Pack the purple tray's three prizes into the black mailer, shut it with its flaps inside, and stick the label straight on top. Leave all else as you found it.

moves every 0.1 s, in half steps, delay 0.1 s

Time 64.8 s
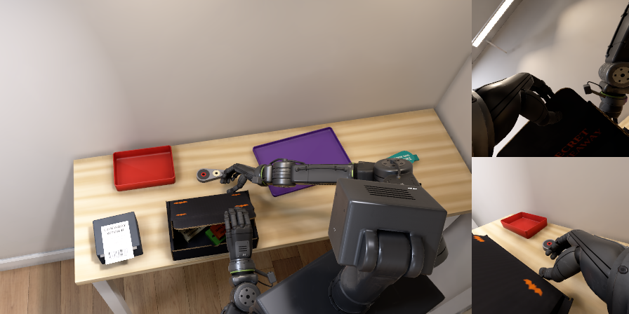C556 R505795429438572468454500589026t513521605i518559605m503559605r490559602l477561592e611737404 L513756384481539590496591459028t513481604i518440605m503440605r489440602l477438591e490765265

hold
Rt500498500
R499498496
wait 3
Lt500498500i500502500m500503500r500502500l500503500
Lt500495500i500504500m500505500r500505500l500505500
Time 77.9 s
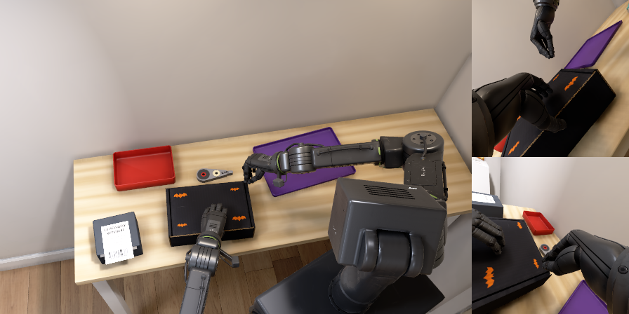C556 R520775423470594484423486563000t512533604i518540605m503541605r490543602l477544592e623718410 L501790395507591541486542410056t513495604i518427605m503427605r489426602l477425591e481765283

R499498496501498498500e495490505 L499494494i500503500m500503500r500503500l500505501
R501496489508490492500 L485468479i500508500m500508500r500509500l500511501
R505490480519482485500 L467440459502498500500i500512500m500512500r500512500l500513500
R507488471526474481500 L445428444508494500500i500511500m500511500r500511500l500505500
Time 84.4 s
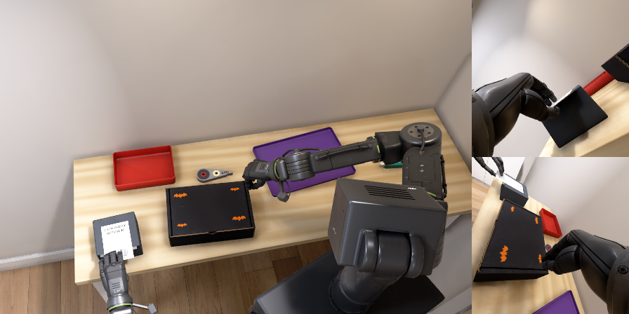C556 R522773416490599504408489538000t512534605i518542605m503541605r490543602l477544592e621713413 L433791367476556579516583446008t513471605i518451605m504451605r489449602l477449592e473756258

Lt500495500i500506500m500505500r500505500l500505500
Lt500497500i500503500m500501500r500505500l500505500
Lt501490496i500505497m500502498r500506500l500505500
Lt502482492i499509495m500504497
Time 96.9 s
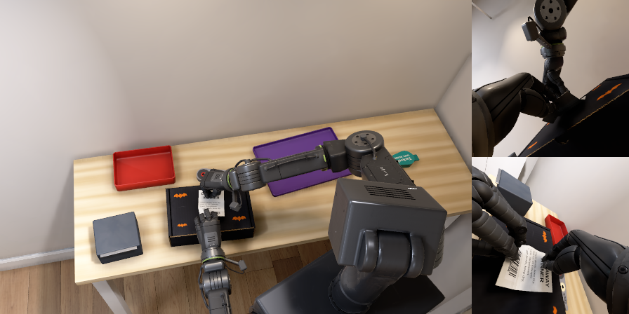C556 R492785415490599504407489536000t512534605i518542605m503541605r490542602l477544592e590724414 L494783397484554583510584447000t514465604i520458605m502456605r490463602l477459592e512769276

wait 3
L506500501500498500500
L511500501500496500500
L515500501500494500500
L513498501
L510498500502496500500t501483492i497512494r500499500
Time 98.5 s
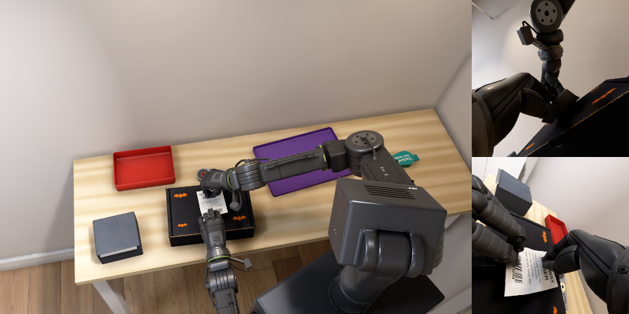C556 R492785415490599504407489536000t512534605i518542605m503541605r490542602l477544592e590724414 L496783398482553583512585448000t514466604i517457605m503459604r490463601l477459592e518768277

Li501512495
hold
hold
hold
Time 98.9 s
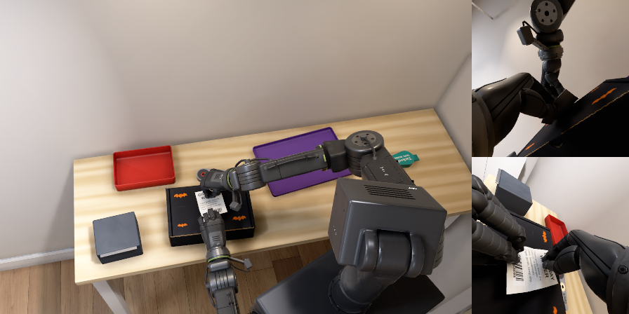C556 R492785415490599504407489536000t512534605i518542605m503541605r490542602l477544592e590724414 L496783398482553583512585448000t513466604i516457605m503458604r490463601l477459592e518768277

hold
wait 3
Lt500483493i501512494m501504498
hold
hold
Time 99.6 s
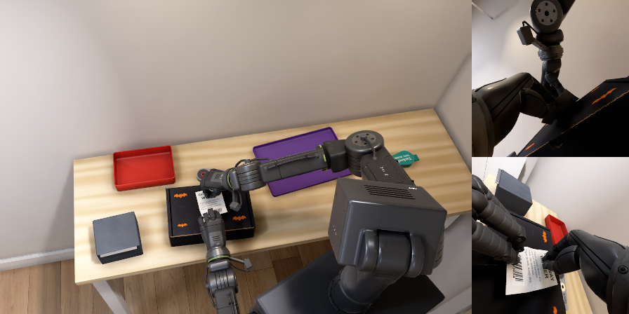C556 R492785415490599504407489536000t512534605i518542605m503541605r490542602l477544592e590724414 L496783398482553583512585448000t513466604i517458605m504458604r490463601l477459592e518768277

hold
hold
hold
hold
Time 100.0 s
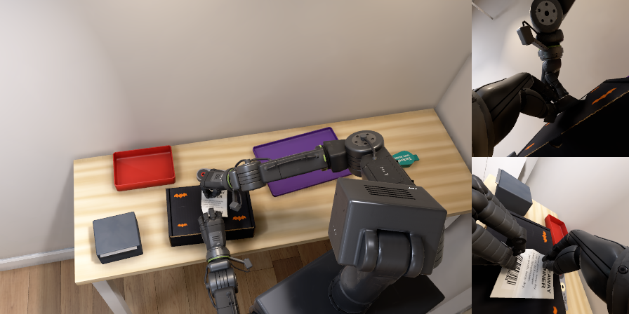C556 R492785415490599504407489536000t512534605i518542605m503541605r490542602l477544592e590724414 L496783398482553583512585448000t512466604i521460604m504456605r490463601l477459592e518768277

Lt501481492m500507496
hold
hold
hold
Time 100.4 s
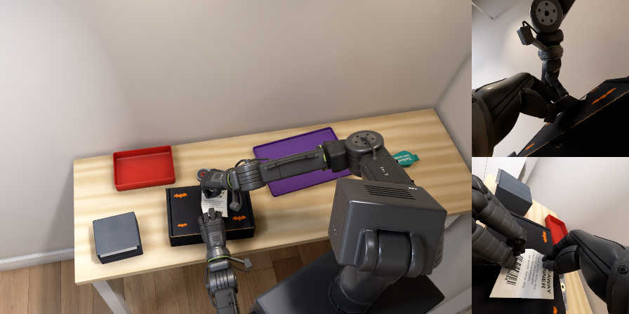C556 R492785415490599504407489536000t512534605i518542605m503541605r490542602l477544592e590724414 L496783398482553583512585448000t512466604i521460604m505456605r490463601l477459592e518768277

hold
Lt502481492i495510495
hold
hold
Lt503482492i498510495
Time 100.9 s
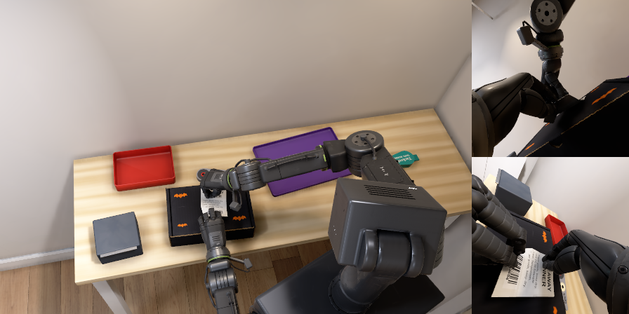C556 R492785415490599504407489536000t512534605i518542605m503541605r490542602l477544592e590724414 L496783398482553583512585448000t512466604i518459604m505456605r490463601l477459592e518768277

hold
hold
hold
Lt504482492
hold
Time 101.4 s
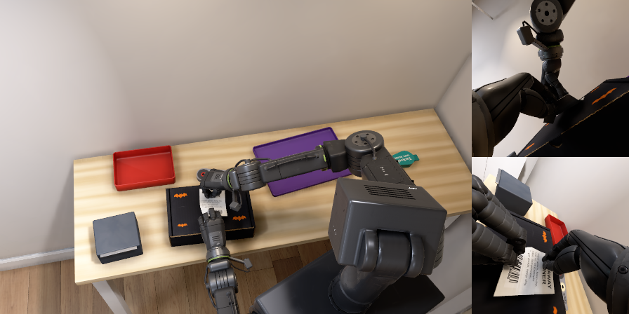C556 R492785415490599504407489536000t512534605i518542605m503541605r490542602l477544592e590724414 L496783398482553583512585448000t512466604i518459604m505456605r490463601l477459592e518768277

hold
hold
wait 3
Lt505481492i498510495
hold
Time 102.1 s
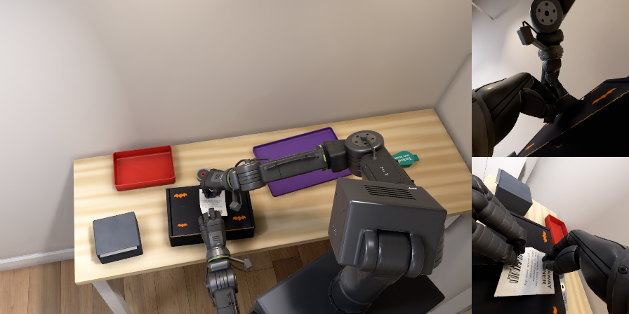C556 R492785415490599504407489536000t512534605i518542605m503541605r490542602l477544592e590724414 L496783398482553583512585448000t512466604i518459605m505456605r490463601l477459592e518768277

hold
Li502509496m499505497
hold
hold
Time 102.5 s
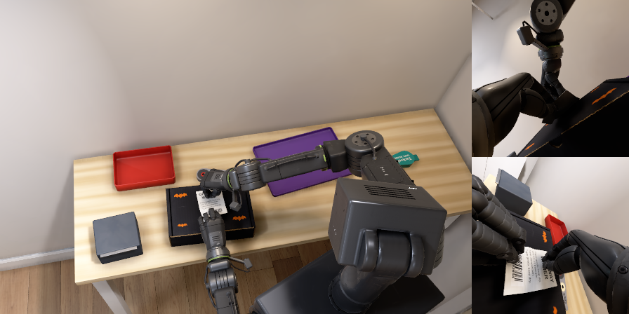C556 R492785415490599504407489536000t512534605i518542605m503541605r490542602l477544592e590724414 L496783398482553583512585448000t513465604i515457605m504458604r490463601l477459592e518768277

Lt503483493i500512495
hold
hold
Lt502483492l500501500
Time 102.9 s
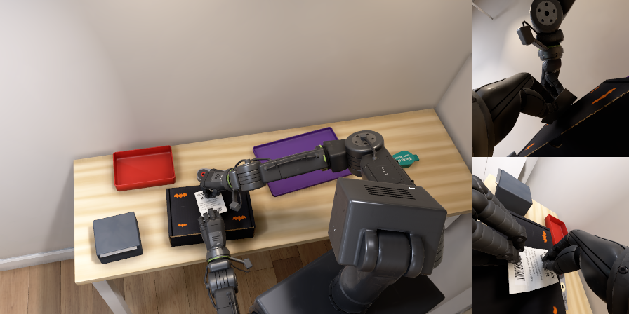C556 R492785415490599504407489536000t512534605i518542605m503541605r490542602l477544592e590724414 L496783398482553583512585448000t513465604i514457605m503458604r490463601l477459592e518768277

hold
hold
hold
hold
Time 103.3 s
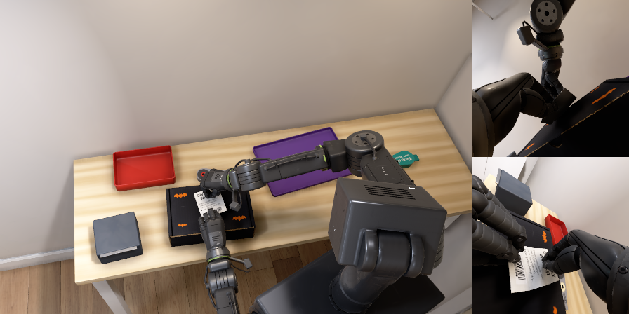C556 R492785415490599504407489536000t512534605i518542605m503541605r490542602l477544592e590724414 L496783398482553583512585448000t513465604i514456605m503458603r490463601l477460592e518768277

hold
Lt501483492i502513494m500504498
hold
hold
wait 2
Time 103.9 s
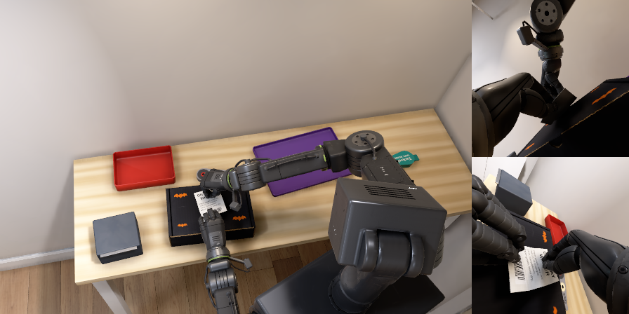C556 R492785415490599504407489536000t512534605i518542605m503541605r490542602l477544592e590724414 L496783398482553583512585448000t513465604i514457605m503458603r490463601l477460592e518768277

Lt500483492i502514494m501504499
hold
hold
Lt499482492i497511495
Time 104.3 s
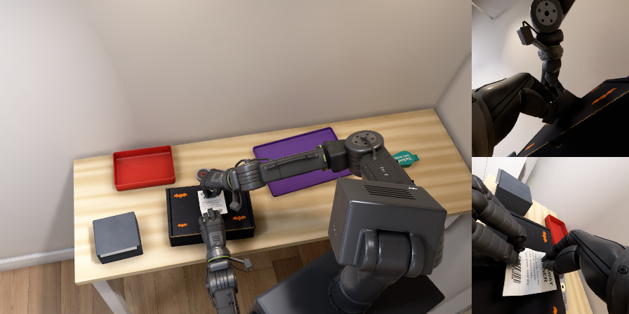C556 R492785415490599504407489536000t512534605i518542605m503541605r490542602l477544592e590724414 L496783398482553583512585448000t513465604i519458605m503457605r490463601l477460592e518768277

Li496509496
hold
Li499511495m501506497r500501499
hold
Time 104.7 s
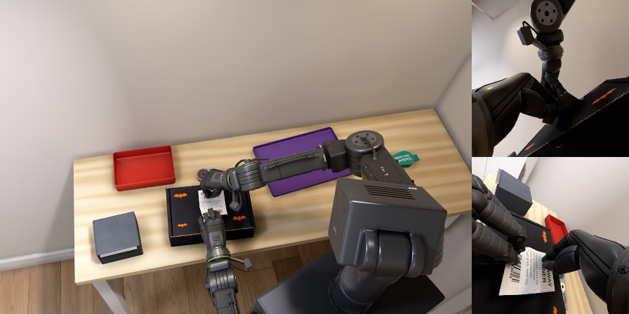C556 R492785415490599504407489536000t512534605i518542605m503541605r490542602l477544592e590724414 L496783398482553583512585448000t511465604i516457605m503456605r490463601l477460592e518768277

hold
Lt503482493i502512495
hold
hold
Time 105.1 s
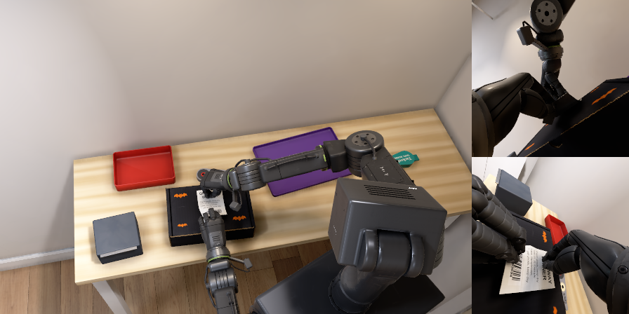C556 R492785415490599504407489536000t512534605i518542605m503541605r490542602l477544592e590724414 L496783398482553583512585448000t510465604i514458605m504456605r490463601l477460592e518768277

hold
hold
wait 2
Lt504482492i502513494m499507496
hold
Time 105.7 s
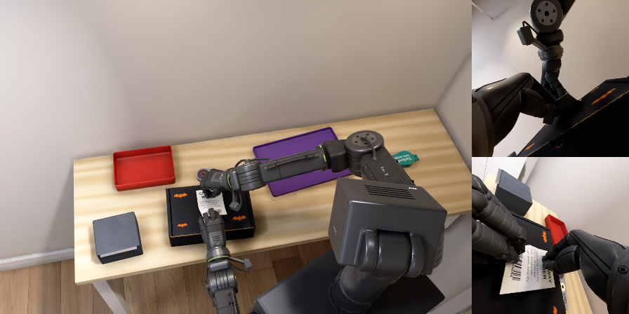C556 R492785415490599504407489536000t512534605i518542605m503541605r490542602l477544592e590724414 L496783398482553583512585448000t510465604i514458605m504456605r490463601l477460592e518768277

hold
Li499510495m501506497
hold
hold
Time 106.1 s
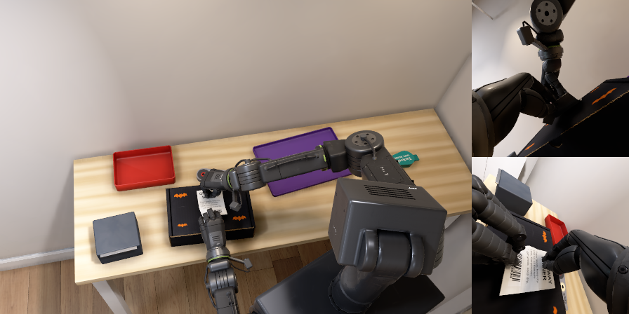C556 R492785415490599504407489536000t512534605i518542605m503541605r490542602l477544592e590724414 L496783398482553583512585448000t511465604i517458605m502457605r490463601l477460592e518768277

Li502513494
hold
hold
hold
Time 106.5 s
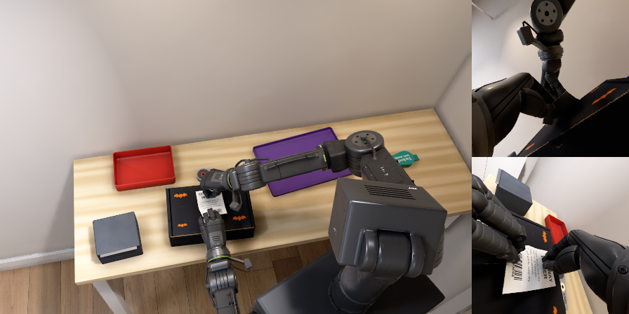C556 R492785415490599504407489536000t512534605i518542605m503541605r490542602l477544592e590724414 L496783398482553583512585448000t511465604i514457605m503457605r490463601l477460592e518768277

hold
hold
hold
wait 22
Lt504483492i502514494r500499500
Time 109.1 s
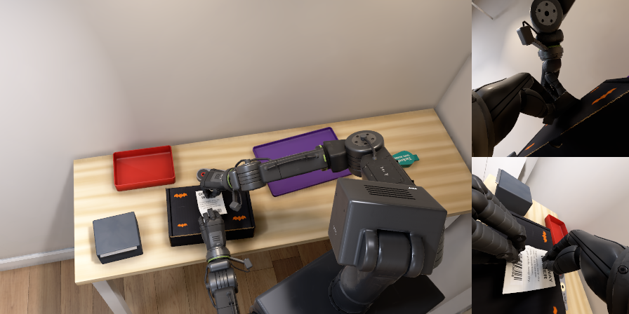C556 R492785415490599504407489536000t512534605i518542605m503541605r490542602l477544592e590724414 L496783398482553583512585448000t511465604i514457605m503457605r490463601l477460592e518768277

hold
Lt503482492i501513494
Li500509496
hold
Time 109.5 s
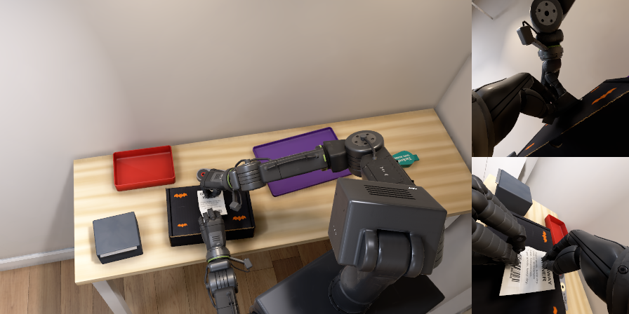C556 R492785415490599504407489536000t512534605i518542605m503541605r490542602l477544592e590724414 L496783398482553583512585448000t512465604i518458605m503457605r490462601l477460592e518768277

Li498507497
hold
hold
Lt503483493i499510496
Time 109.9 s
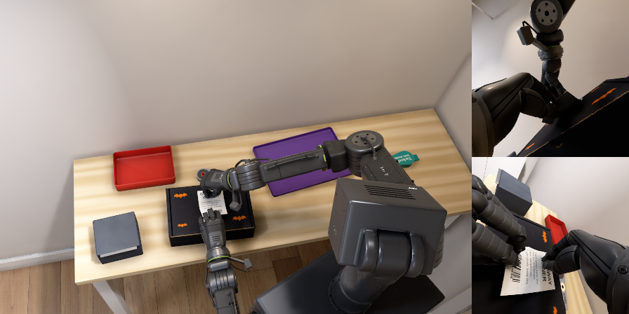C556 R492785415490599504407489536000t512534605i518542605m503541605r490542602l477544592e590724414 L496783398482553583512585448000t512465604i518457605m503457605r490462601l477460592e518768277

hold
hold
Li498508496
hold
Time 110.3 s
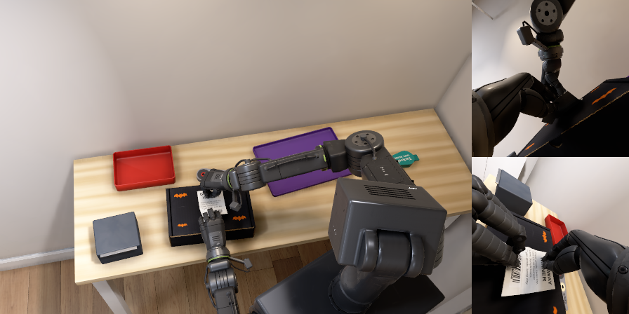C556 R492785415490599504407489536000t512534605i518542605m503541605r490542602l477544592e590724414 L496783398482553583512585448000t513465604i520457605m503457605r490462601l477460592e518768277

hold
hold
Li498510496
hold
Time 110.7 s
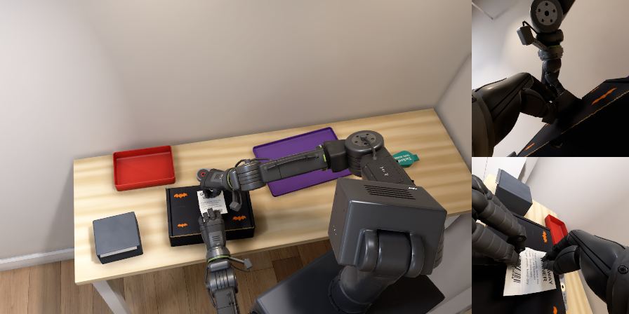C556 R492785415490599504407489536000t512534605i518542605m503541605r490542602l477544592e590724414 L496783398482553583512585448000t513465604i519456605m503457605r490462601l477460592e518768277

hold
hold
hold
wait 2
Lt502484493i498511495m501507496
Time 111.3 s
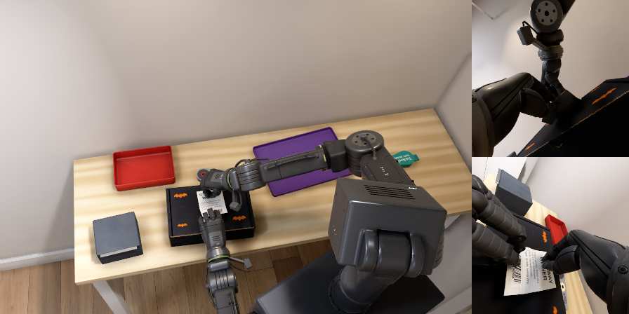C556 R492785415490599504407489536000t512534605i518542605m503541605r490542602l477544592e590724414 L496783398482553583512585448000t513465604i518456605m503457605r490462601l477460592e518768277

hold
hold
Li500513495
hold
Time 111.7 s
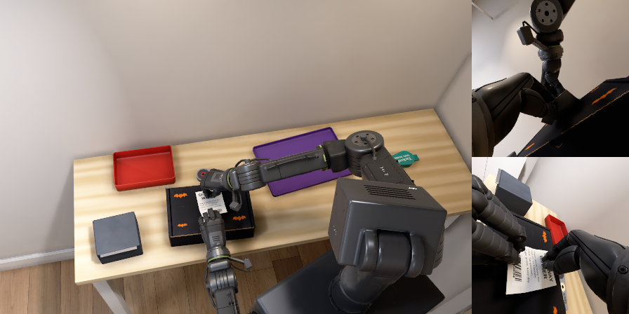C556 R492785415490599504407489536000t512534605i518542605m503541605r490542602l477544592e590724414 L496783398482553583512585448000t512465604i517456605m503457605r490462601l477460592e518768277

Li499512495
Li496507496
hold
Li497508496
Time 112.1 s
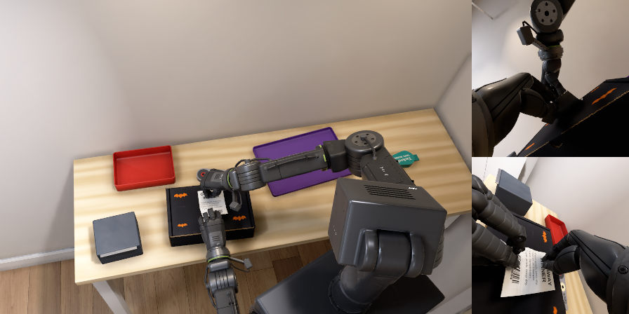C556 R492785415490599504407489536000t512534605i518542605m503541605r490542602l477544592e590724414 L496783398482553583512585448000t513465604i519457605m503457605r490462601l477460592e518768277

Li498512495
hold
hold
Lt501483493i501514494
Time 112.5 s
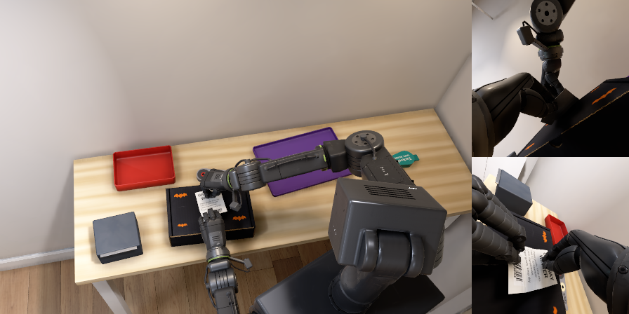C556 R492785415490599504407489536000t512534605i518542605m503541605r490542602l477544592e590724414 L496783398482553583512585448000t513465604i515456605m503458604r490462601l477460592e518768277

hold
Li502515493m501505497
hold
hold
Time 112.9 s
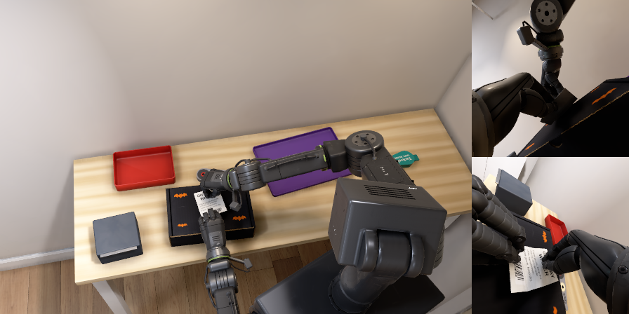C556 R492785415490599504407489536000t512534605i518542605m503541605r490542602l477544592e590724414 L496783398482553583512585448000t513465604i516457605m504458604r490462601l477460592e518768277

Li500513494m500506497
hold
hold
hold
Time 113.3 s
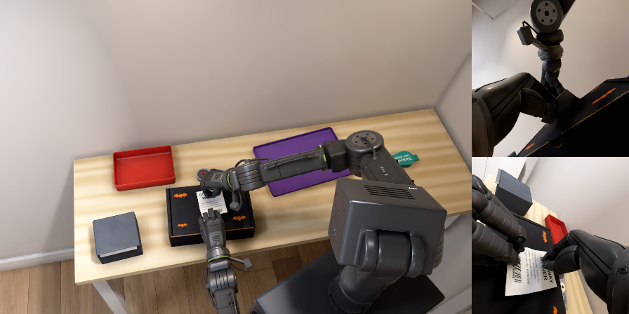C556 R492785415490599504407489536000t512534605i518542605m503541605r490542602l477544592e590724414 L496783398482553583512585448000t513465604i517457605m503457605r490462601l477460592e518768277

hold
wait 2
Lt499483493i500512495
hold
hold
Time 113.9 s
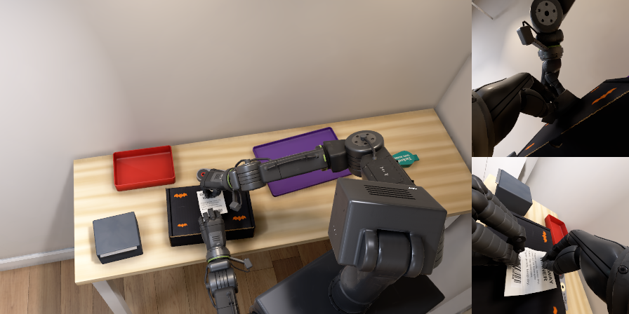C556 R492785415490599504407489536000t512534605i518542605m503541605r490542602l477544592e590724414 L496783398482553583512585448000t513465604i520458605m503457605r490462601l477460592e518768277

Lt499482492i496506498
hold
hold
Lt501482492i498511495m501508496
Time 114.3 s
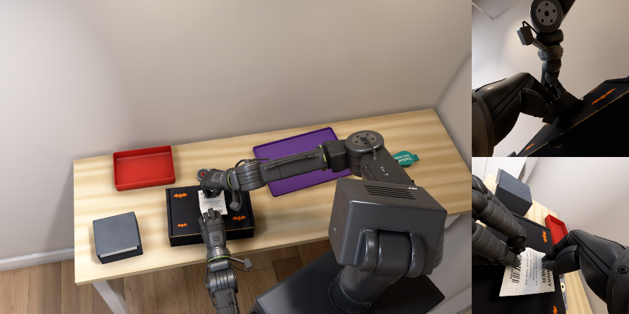C556 R492785415490599504407489536000t512534605i518542605m503541605r490542602l477544592e590724414 L496783398482553583512585448000t512465604i518457606m503456605r490462601l477460592e518768277

Li499513495
hold
Lt501482492i497510496
Lt501481492i494506498m500508496
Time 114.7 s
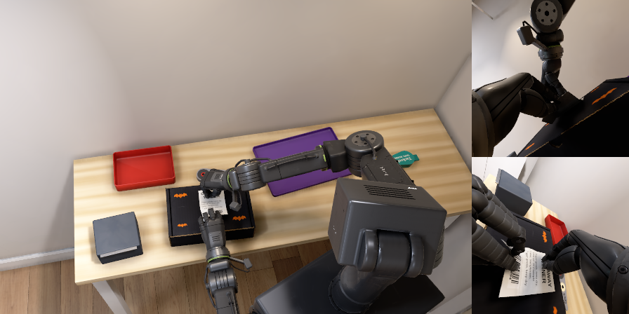C556 R492785415490599504407489536000t512534605i518542605m503541605r490542602l477544592e590724414 L496783398482553583512585448000t513466604i523459605m504457605r490462601l477460592e518768277

hold
Li497510496
Li498511495
hold
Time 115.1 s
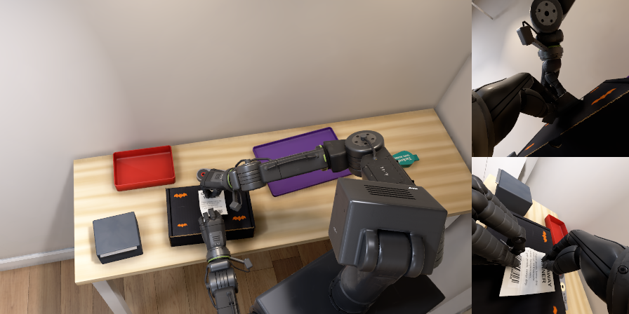C556 R492785415490599504407489536000t512534605i518542605m503541605r490542602l477544592e590724414 L496783398482553583512585448000t512465604i519458606m504457605r490462601l477460592e518768277

hold
hold
hold
hold
